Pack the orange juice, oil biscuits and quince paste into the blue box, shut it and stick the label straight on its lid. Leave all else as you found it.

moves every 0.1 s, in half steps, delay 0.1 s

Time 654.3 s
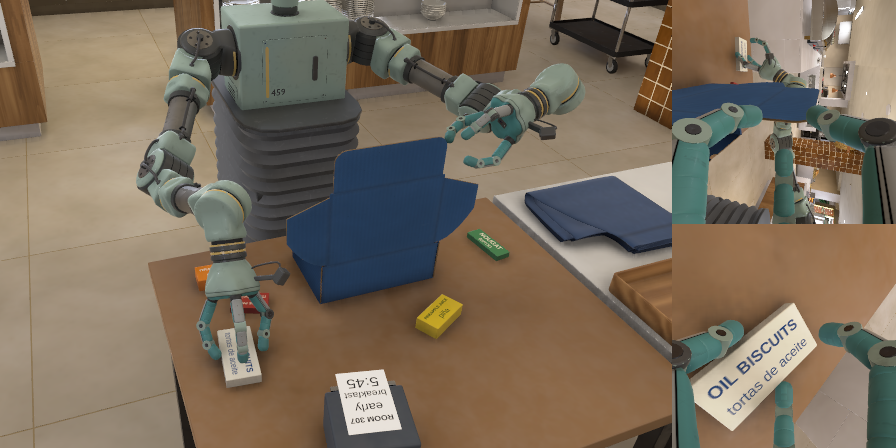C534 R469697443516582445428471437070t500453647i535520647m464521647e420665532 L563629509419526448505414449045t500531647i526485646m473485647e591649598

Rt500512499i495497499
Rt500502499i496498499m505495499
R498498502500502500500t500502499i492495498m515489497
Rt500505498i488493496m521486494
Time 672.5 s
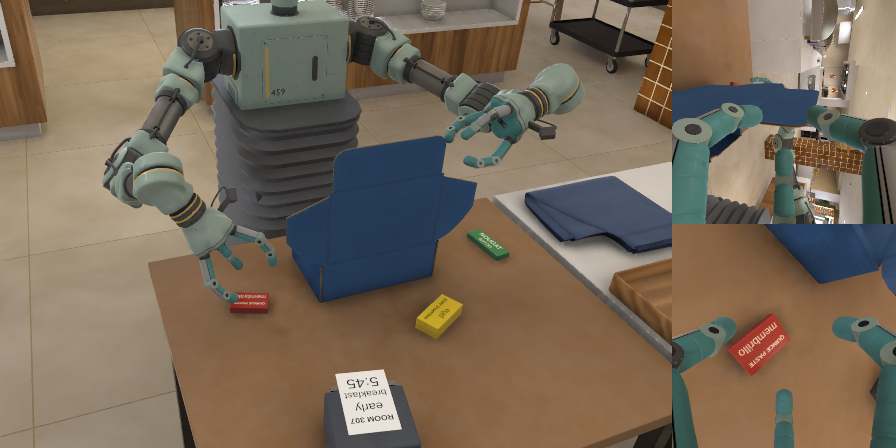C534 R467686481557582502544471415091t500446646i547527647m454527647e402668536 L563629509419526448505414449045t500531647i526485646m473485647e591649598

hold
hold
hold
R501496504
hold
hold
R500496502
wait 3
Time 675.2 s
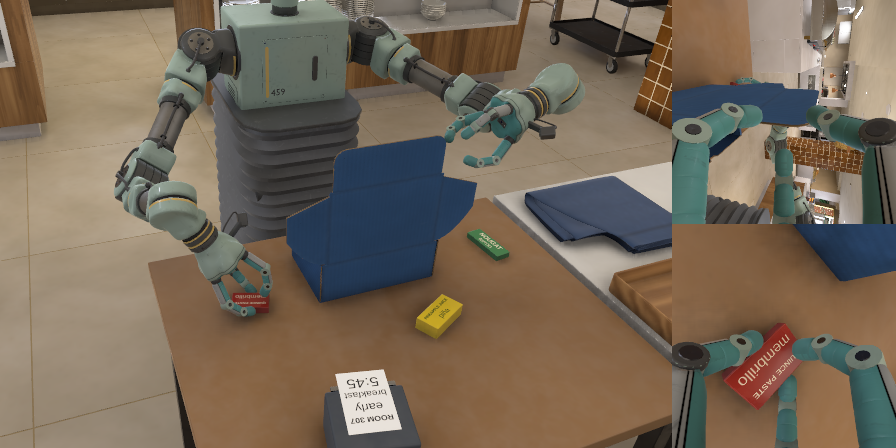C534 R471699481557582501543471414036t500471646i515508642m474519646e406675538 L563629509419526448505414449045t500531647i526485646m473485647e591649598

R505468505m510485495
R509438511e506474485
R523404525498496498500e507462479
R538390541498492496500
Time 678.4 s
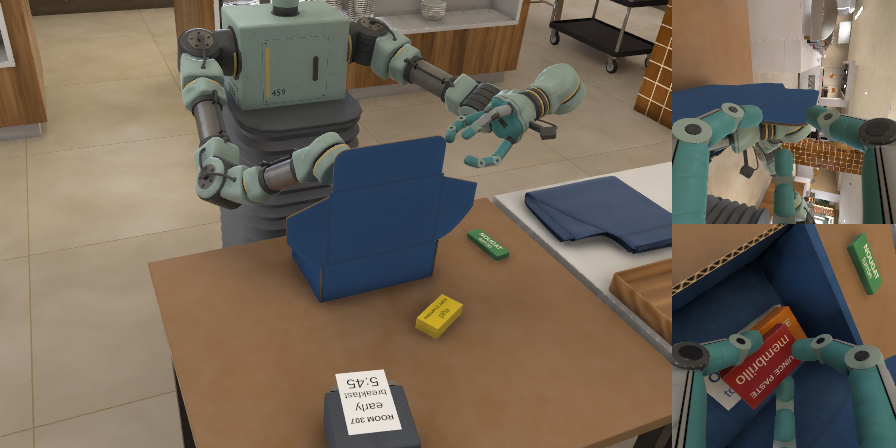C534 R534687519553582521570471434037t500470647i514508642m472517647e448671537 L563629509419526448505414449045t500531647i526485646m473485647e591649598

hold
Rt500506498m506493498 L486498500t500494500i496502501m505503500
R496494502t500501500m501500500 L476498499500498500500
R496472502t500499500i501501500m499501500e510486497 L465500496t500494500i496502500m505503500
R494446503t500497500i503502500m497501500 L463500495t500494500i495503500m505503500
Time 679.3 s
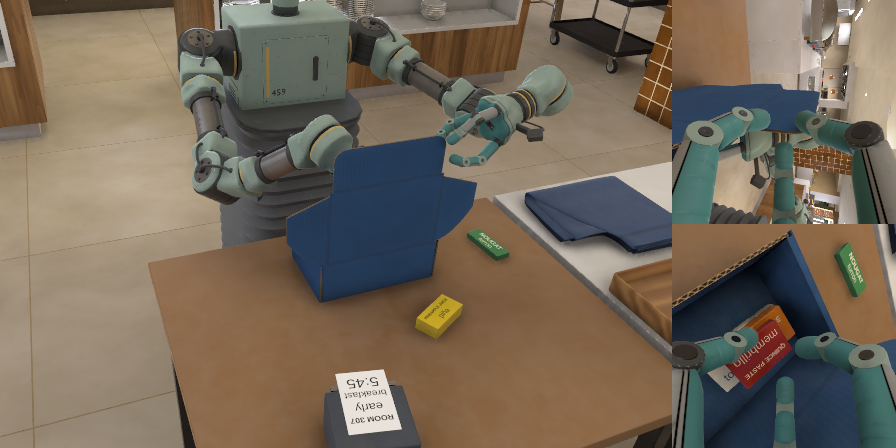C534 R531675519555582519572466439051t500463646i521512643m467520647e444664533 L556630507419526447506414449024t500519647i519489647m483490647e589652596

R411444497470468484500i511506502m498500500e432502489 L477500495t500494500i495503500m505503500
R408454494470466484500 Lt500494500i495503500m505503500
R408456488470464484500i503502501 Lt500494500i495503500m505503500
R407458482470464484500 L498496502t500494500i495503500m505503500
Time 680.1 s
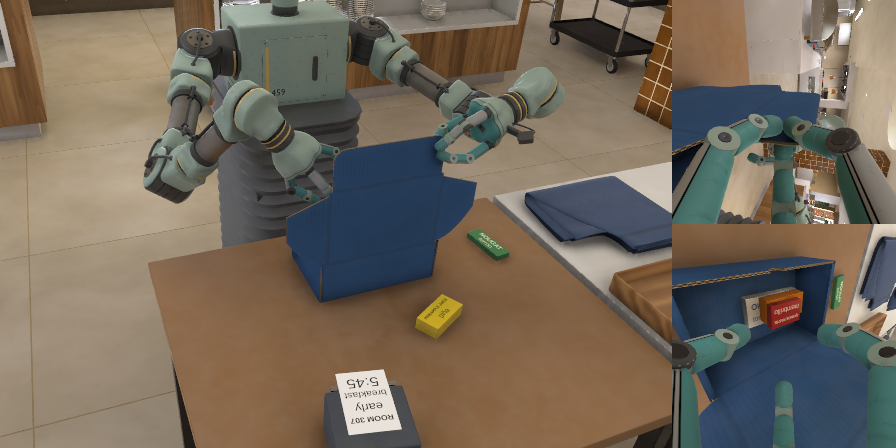C534 R503659514563576515578439482067t500459647i535520647m464521647e423663531 L553630505419526447506414449004t500508648i508495647m490493648e588652595

R417432424472460487500e469432482 L492500519468504486500t500494497i495503496m509506496
R424430415470460490500e477416481 L491502523461506483500t500491495i491505493m513508493
R432432412470462490500e485404480 L489504524457506481500t500489494i489506493m515509492
R442438413469462492500e494400485 L489506524455506480500
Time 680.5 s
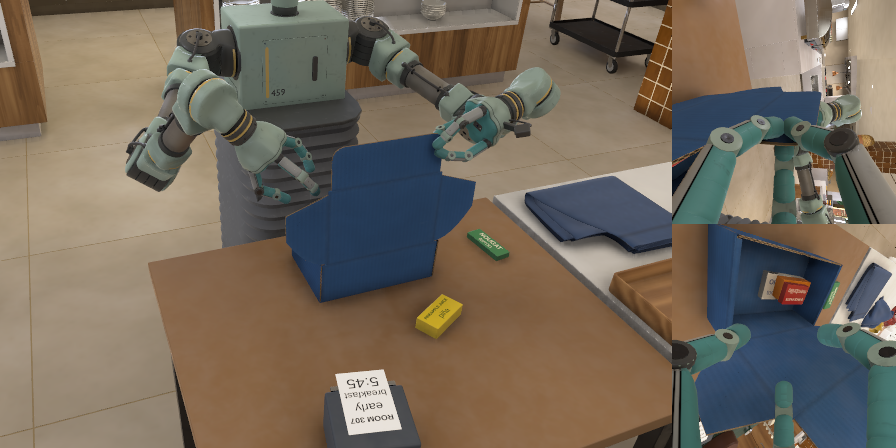C534 R489649501565574518574433510067t500459647i535520647m464521647e416653528 L552630508420523445499408462001t500507647i506496646m490494648e589656597

R453446417469464492500e513408488 L491508523455506480500
R462454424467464492500e523412491 L491510523455506478500
R471464433466464490500e534424496 L491514521455506478500
R478474440464466491500 L492516519457506477500
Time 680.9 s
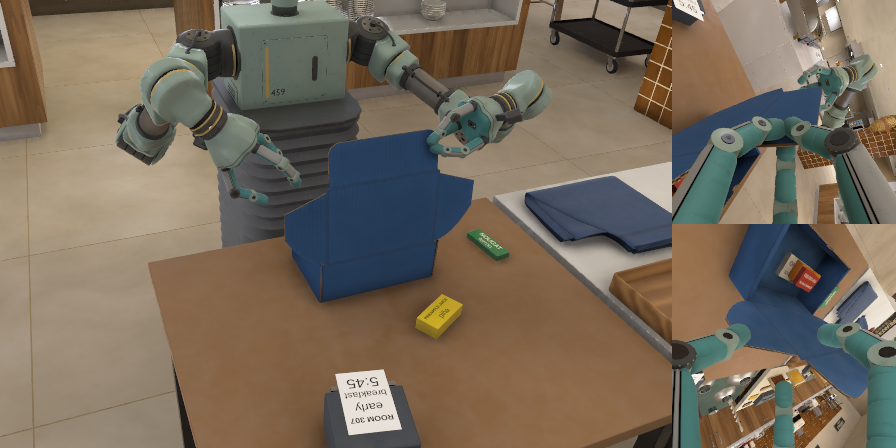C534 R480640487565574519565434537067t500459647i535520647m464521647e416638526 L550631511420519443487402487001t500507647i505497645m489496648e589662601

R485482447464466491500 L492520517457506477500
R490494453467468492500 L492522517456504475500
R493506465471472494500 L492524515456504475500
R497516476477478495500 L492524515456504475500
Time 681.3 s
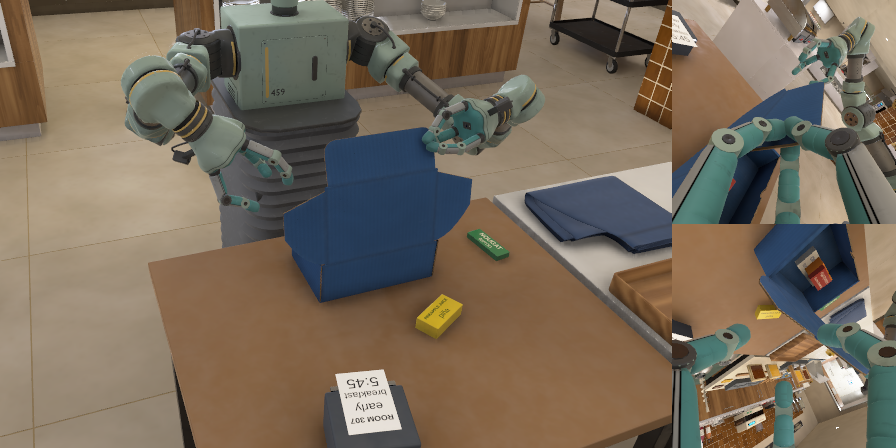C534 R477636477565574518551440561067t500459647i535520647m464521647e422627526 L549633515420514442474404512002t500508648i504497645m487500647e590667604

R498516486485486496500 L493526511456504475500
L493528511454504476500
R498502500 L495530507455502478500e484540514
L495530507455500478500e482542514
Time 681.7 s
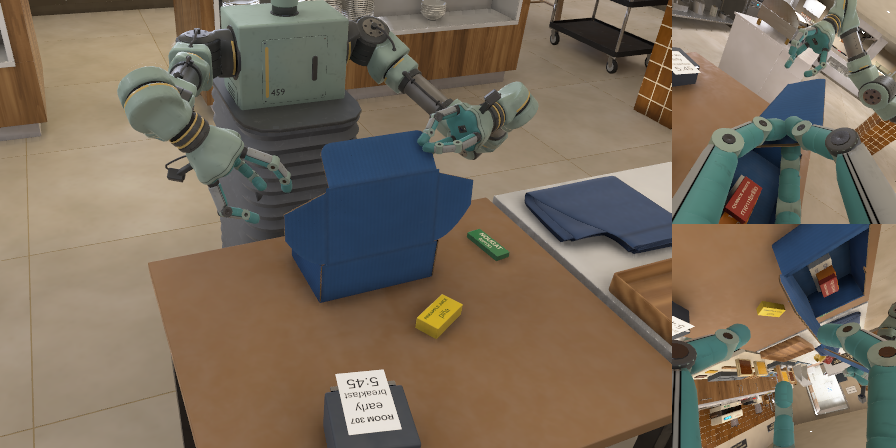C534 R477639473565574517543445572067t500459647i535520647m464521647e426625526 L548636517420510440461417539001t500508648i505497645m488501647e589674608

L497528506455500478500e481540512
L495528507455500478500
L497528506455500480500
L497528504455500480500
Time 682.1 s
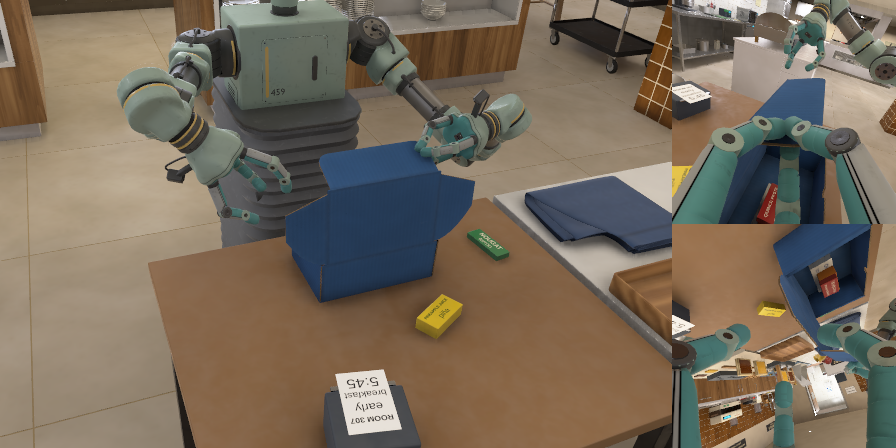C534 R477639473565574517543446572067t500459647i535520647m464521647e426626526 L547639518421504439452433557001t500508648i506497646m489500647e587679610

L498528502455500480500
L498526500455500480500
L500526498455500480500
L501526496455500480500
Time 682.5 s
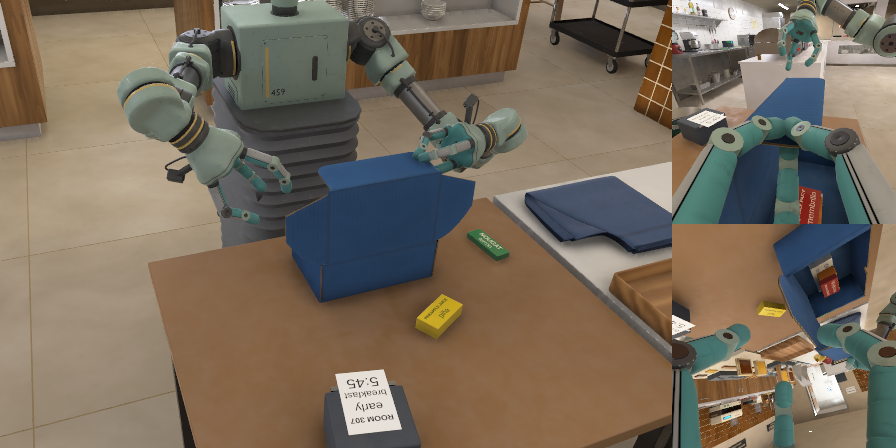C534 R477639473565574517543446572067t500459647i535520647m464521647e426625526 L547643519421497439446456571001t500507647i506497646m489499647e585684612

L501526494455500480500
L501526494457500481500
L501522496462500485500
L500518498470500488500
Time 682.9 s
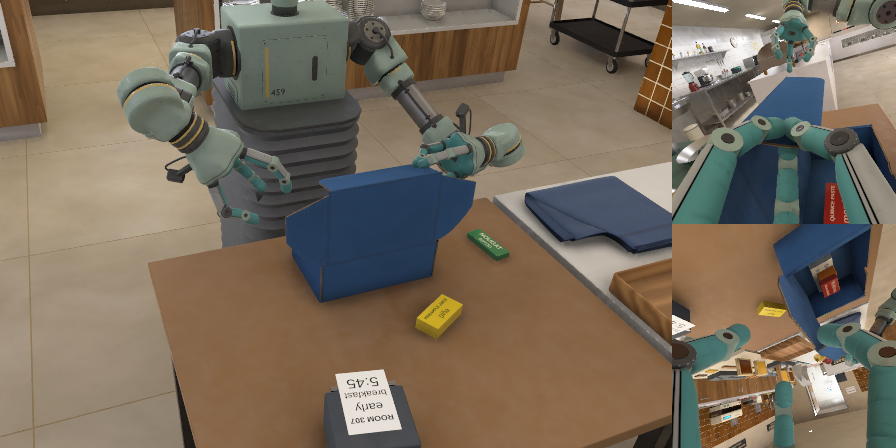C534 R477639473565574517543446572067t500459647i535520647m464521647e426625526 L547647518420491440442482580000t500507647i506497646m489498647e582688613

L500512498481500492500
hold
hold
hold
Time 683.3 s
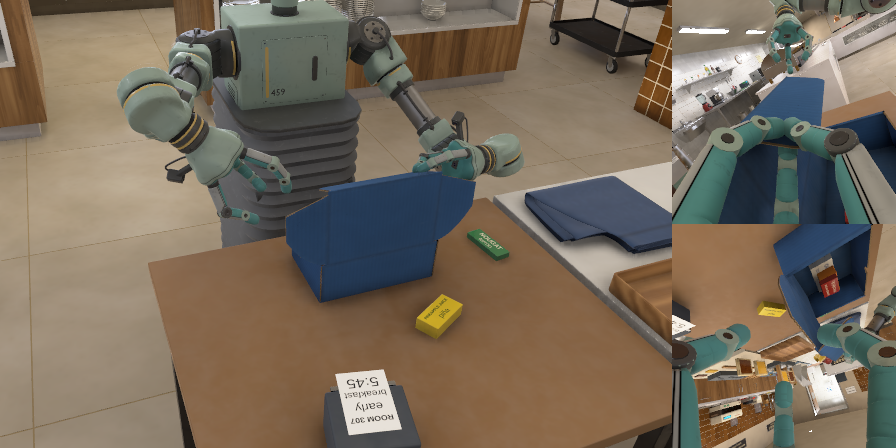C534 R477639473565574517543446572067t500459647i535520647m464521647e426625526 L547649518420487442442497581000t500507647i506497646m489498648e580689613

hold
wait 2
R501498508
R501498510
hold
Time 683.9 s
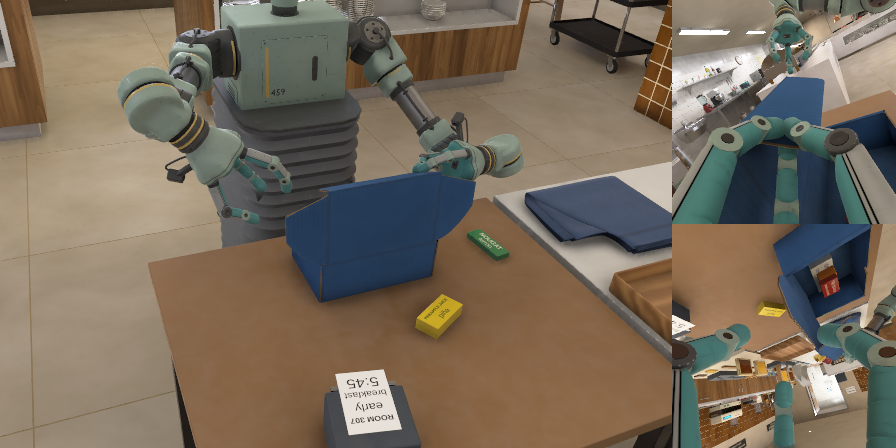C534 R477639473565574517543446572067t500459647i535521647m464521647e426626526 L547649518420487442442497581000t500507647i506497646m489498648e580689613

hold
hold
R511512511t500504500i497498500m503498500 L498496502510500503500t500490495m515505492
R522526517498500498500t500505500i496497500m505497500 L499490504521500507500t500498497i497501497m508501495
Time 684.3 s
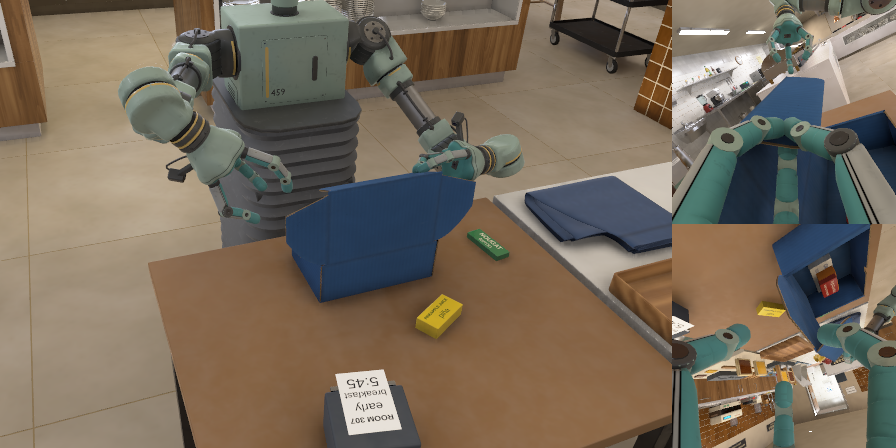C534 R477639474565574517543446572066t500459647i535520647m464521647e425627526 L547649518420487442442497581000t500507647i506497646m489498648e580689613

R527536521t500505500i496498500 L499484508532500512500t500515499i512493500m493492498
R525532521t500503499i496498499m504498499 L501482508538500515500t500522500i523487501m482486499e510488499
R516520516t500506499i492495498m508496498 L507478511541500517500t500526500i524485501m479485500
Rt500501500i499500500m501500500 L512476515543500519500t500523500i518489501m484490501
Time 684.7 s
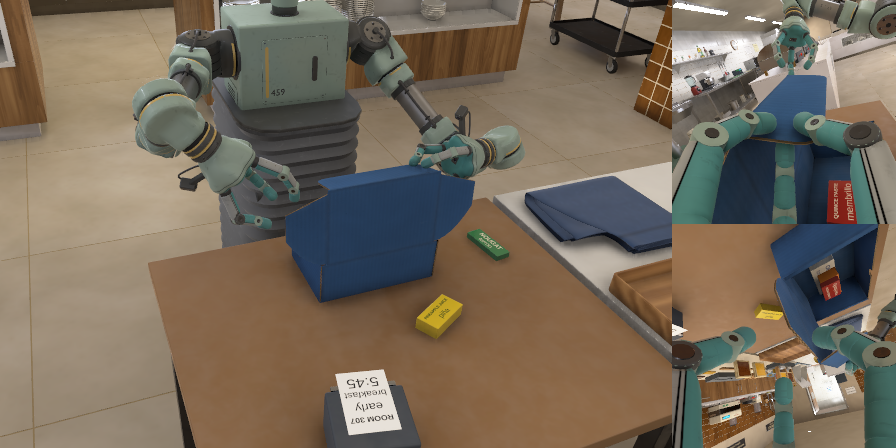C534 R482645476566574516543446573053t500465646i530517646m470517646e425636526 L548647519421493440443476578038t500527647i524487646m476487646e583687613

L523474519543500519500t500517498i508495500m493495500
L533474524541500517500t500511499i502499500
L546474528540498515500t500505499
Rt500499500i501500500 L552476528540496515500t500499500
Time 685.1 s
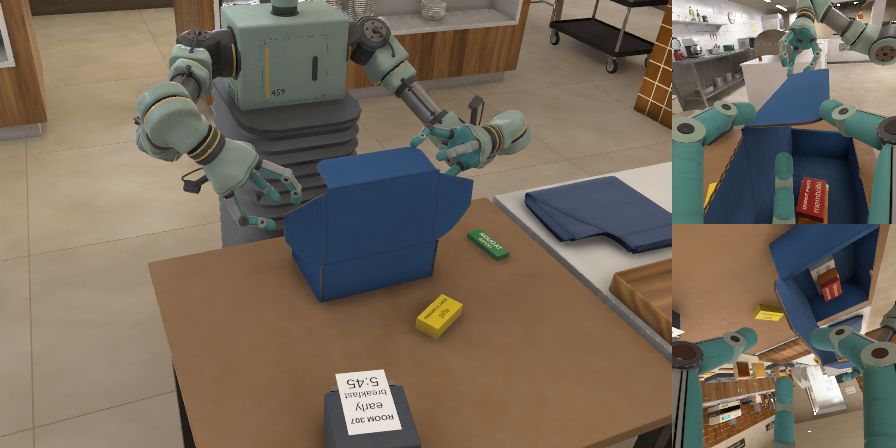C534 R482645476566573516542446573054t500465646i530518647m470518647e425637526 L553643522421499438446452569061t500544645i531482646m469482646e588683615

L551480520542492513500t500493501
L546488510544488510500t500492501
L536492501545484506500
L530494496545484506500
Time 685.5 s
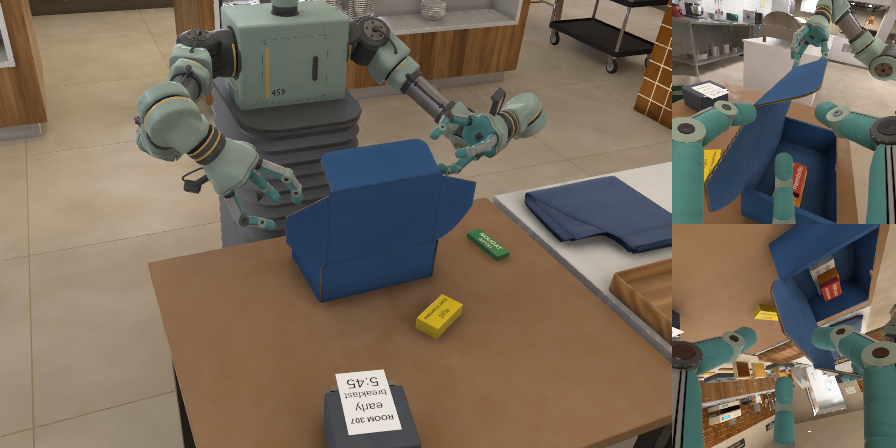C534 R482645477566573516542446573055t500465646i531518647m470518647e425637526 L560641524424508436447435554056t500537646i531482646m469482646e593678618

L526494495545482506500
L523496493547482506500
L523496493547482504500e516450486
L523496491545484504500
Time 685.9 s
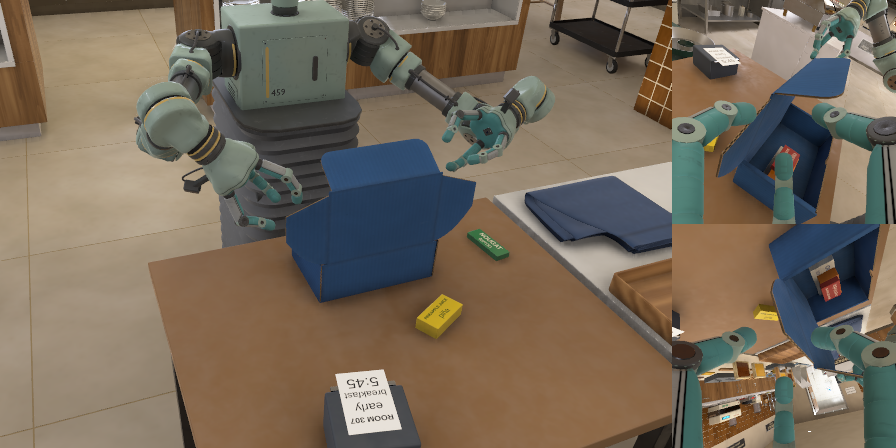C534 R482645477566573516542446573055t500465646i531518647m470518647e425637526 L565642522430524433445422530055t500536646i531482646m469482646e598670619

L523496491545484502500
L523496489545484502500
L523496491547484502500
L523496491547484504500
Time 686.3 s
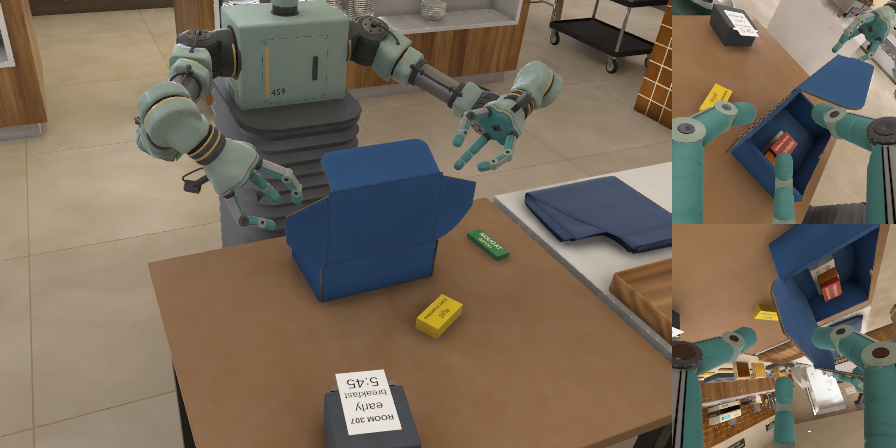C534 R482645477566573516542446573055t500465646i531518647m470518647e425637526 L569642520435540435445416503055t500536646i531482646m469482646e601661616

L523496493547482504500
L521496493545482504500
L521496493545484504500
L519496493545484506500
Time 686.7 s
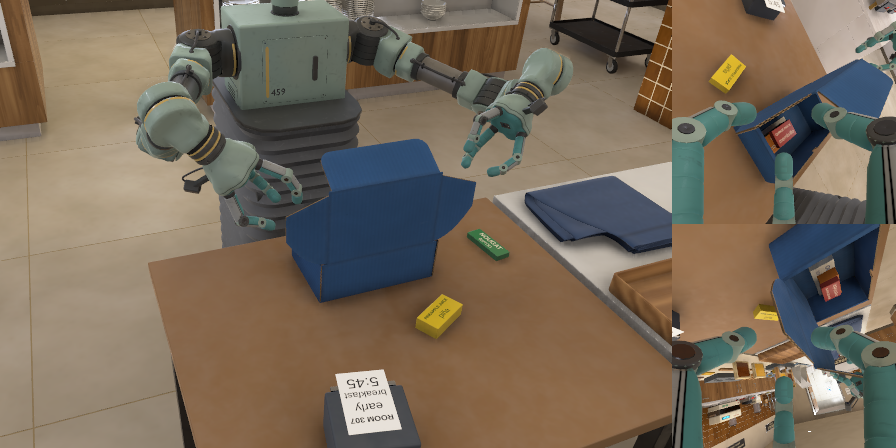C534 R482645477566573516542446573055t500465646i531518647m470518647e425637526 L574642519440556443450418472055t500536646i531482646m469482646e602648611

L519498493545484506500
L517498494545484508500
L513502494545484506500
L511504494543486506500
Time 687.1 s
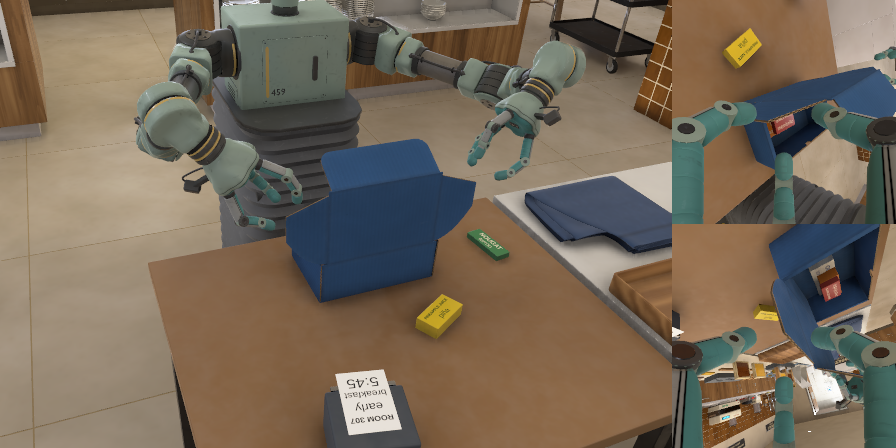C534 R482645476566573516542446573055t500465646i531518647m470518647e425637526 L577643518442567454457427447055t500536646i531482646m469482646e599637606

L503508494537488505500
L499510494527490505500
L496508497516494502500
hold
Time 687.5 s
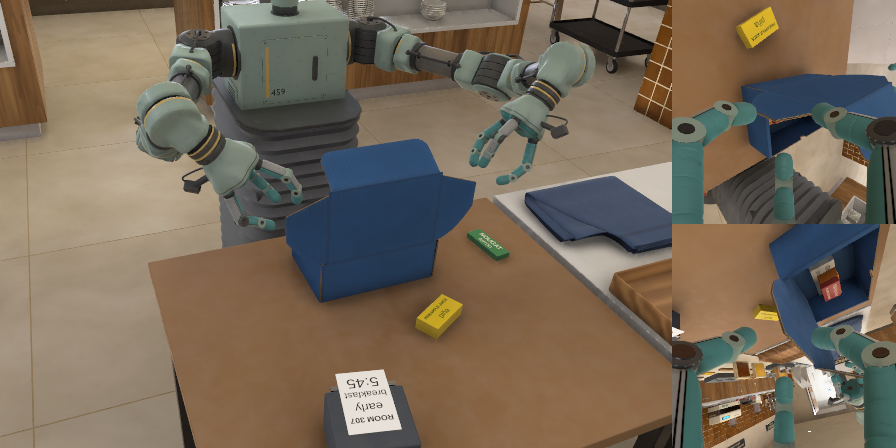C534 R482645476566573516542446573055t500465646i531518647m470518647e425637526 L578645517443573463463437432055t500536646i531482646m469482646e596631601

hold
hold
hold
R507508507498500498500t500505500i496498500m504497500 L488508500498500500500t500496500i496502500m504502500
R514518512 L479518497
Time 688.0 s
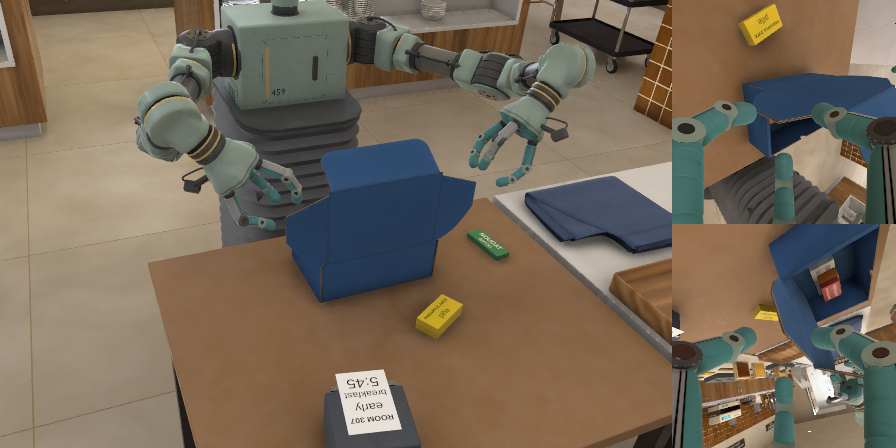C534 R482645477566573516542446573055t500465646i531518647m470518647e425637526 L578645516443574464463437431055t500536646i531482646m469482646e596631601

R522528515t500505500i496498500m504497500 L473528493t500496500i496502500m504502500
R524530515t500505500i496498500m505498500 L471530492t500496500i496502500m504503500
R526528515t500505500i496498500m505498500 L471530492t500496500i496502500m504503500
R526528515t500505500i496498500m505498500 L471530492t500496500i496502500m504502500
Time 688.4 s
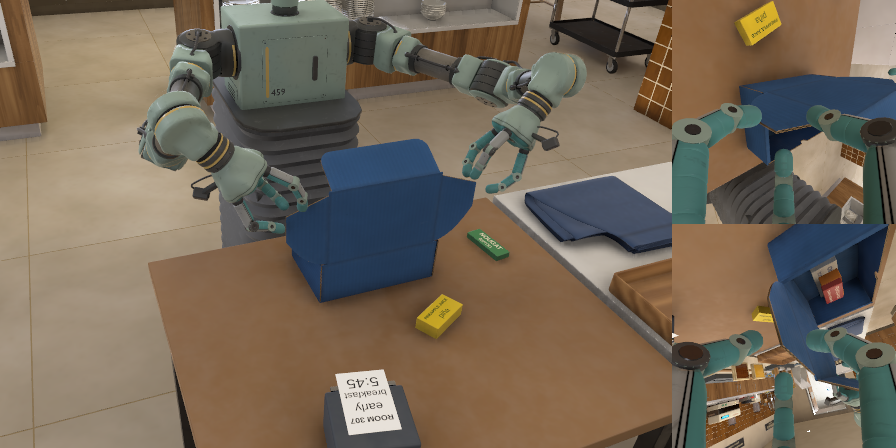C534 R486650478566573515542446573042t500472646i526515647m475514647e425642526 L574650515443573464463437432044t500530646i526485646m474485646e595635600

R524526515t500505500i496497500m504497500 L473528493t500496500i496502500m504502500e486530486
R520524514t500505500i496497500m504497500 L477524493t500496500i496502500m504502500
R513516508t500505500i496497500m504497500 L483516496t500496500i496502500m504502500
Rt500505500i496498500m505497500 Lt500496500i496502500m504502500
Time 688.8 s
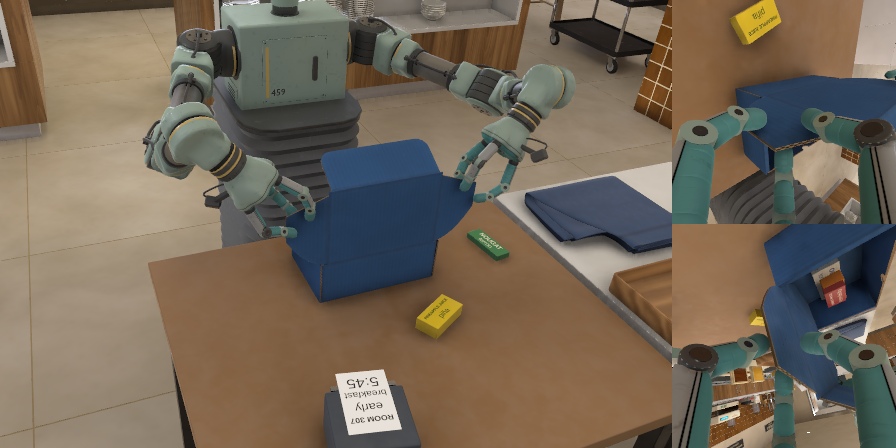C534 R490655480566573515542446573031t500478646i521512647m480511647e427647527 L570655513443573464463437432034t500525646i522487646m479488646e594640599

Rt500505500i496498500m505497500 Lt500496500i496502500m504502500
Rt500505500i496498500m505497500 Lt500496500i496503500m504503500
Rt500505500i496498500m505497500 Lt500496500i496503500m504503500
Rt500505500i496498500m505497500 Lt500496500i496503500m504503500
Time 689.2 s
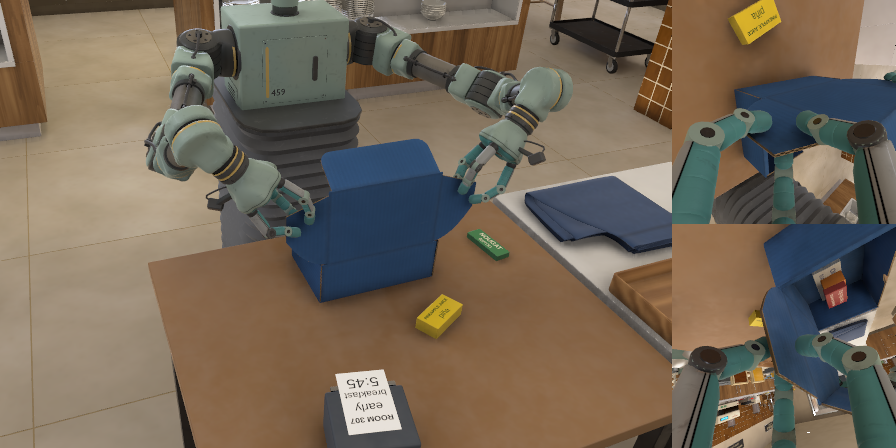C534 R491656480566573515542446573019t500484646i517510647m485508647e427648527 L569656513443573463463437432024t500520646i517490646m483490647e594641599

Rt500505500i496498500m505497500 Lt500496500i496502500m504502500
R499496504t500505500i496497500m505497500 Lt500496500i496502500m504502500
Rt500505500i496497500m505497500 Lt500496500i496502500m504502500
R499496506500502500500t500505500i495497500m505497500 L497498504500498500500t500496500i496503500m504503500
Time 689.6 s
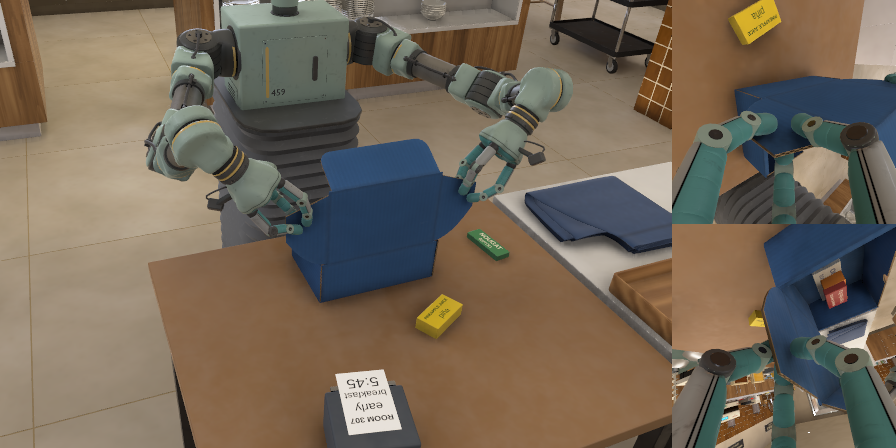C534 R491656480566573516542446573008t500490647i512507647m491505647e427648527 L569656513443573464463437432014t500515646i513493647m488493647e594641599

R496498513504514501500t500505500i495498500m505497499 L493498511502486502500t500496500i496503500m505503500
R493498521508526503500t500502499i497499499m504498498 L490498519506472503500t500496500i496503500m505503500
R491498527510538503500t500505497i493497496m507496495 L487498526511462507500t500496501i495502500m500500499
R492498531512542502500t500507495i490494493m511494493 L483498526511458509500t500501500i494502499
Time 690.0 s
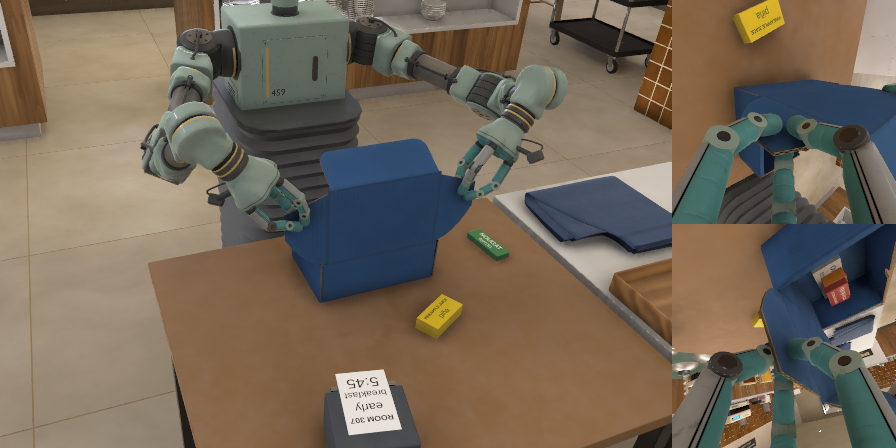C534 R490656482567574511549445568003t500492647i511506648m493504648e425650527 L568656514445574460470438427006t500511647i510496647m491495648e595643601

R494498533514542500500t500508495m510494493e469542512 L481498527509458509500t500499499i496500498m504502498
R496498533514542496500 L479498525507456509500t500496498i493502496m508505497
R500498532513542494500t500507496i491496495m508495495 L479498523506456511500t500492496i490504493m512508494
R502498532511544494500t500508496i490496494m509495494 L475498521506456511500t500492496i487505492m513509493
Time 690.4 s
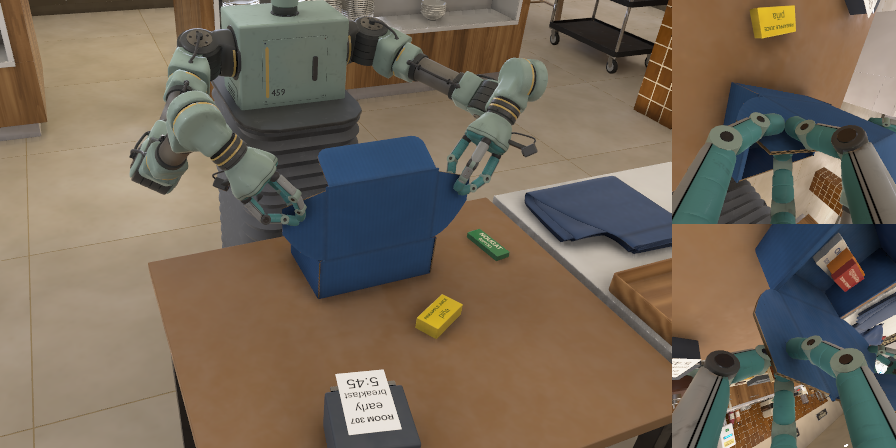C534 R489656487568573498565440547001t500492646i511504646m495503646e417659530 L565656518454573450495442419002t500509646i509498647m493494646e598651607

R506498531514544496500i488496494m510495494 L474498519506458513500m511509493
R508498531514542496500 L472498516508458513500i487502494
R512498531518540498500 L469500512510460515500m509510494e487526494
R514498530522538497500 L467500510512462517500e484520486
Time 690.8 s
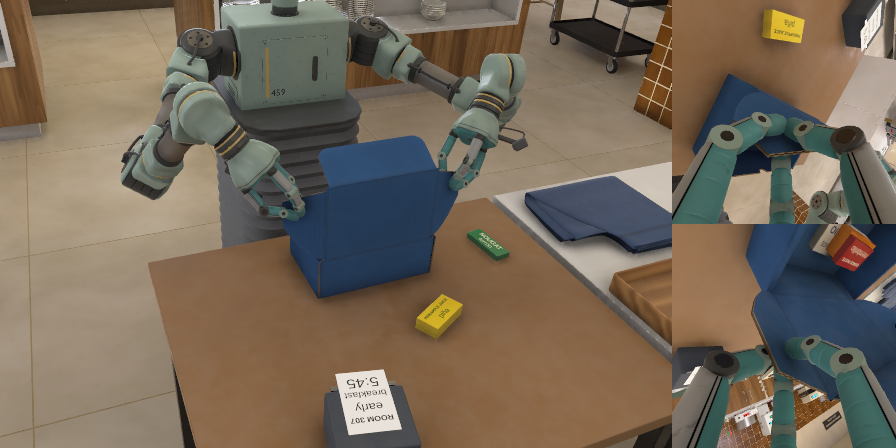C534 R489656490568572488572437528000t500492646i511503646m495502646e413662531 L563656521461572443517445418001t500508645i509499646m495493646e599655609

R516498528526536497500 L465500509517464520500e482518482
R517500526528534496500 L467500506519466522500
R519500524530534496500e508496497 L468500502519466524500
R519500522530534496500e512496496 L470500500517466524500
